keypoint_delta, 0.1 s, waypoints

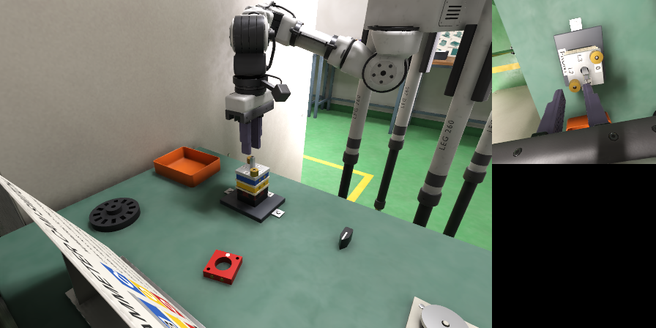R 9 254 561, 1 100 1, -59 1 -81, 26. Base. Camera 390, -1 47 88, 100 1 0

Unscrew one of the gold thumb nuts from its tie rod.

R500519500512500487487499513 B499500500
